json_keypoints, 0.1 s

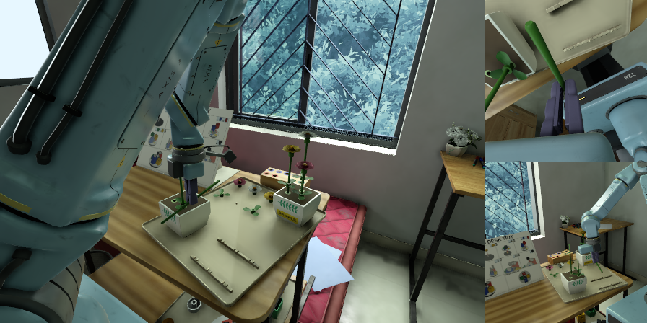R 385 72 941, -10 -7 -99, -36 -93 10, 4. Camera 42 -266 1232, 79 47 -40, 52 -86 0
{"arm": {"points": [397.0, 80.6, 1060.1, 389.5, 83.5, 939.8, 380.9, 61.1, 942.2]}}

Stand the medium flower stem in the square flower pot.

{"arm": {"points": [369.1, 130.4, 1083.1, 380.0, 111.3, 964.6, 370.1, 93.0, 968.6]}}
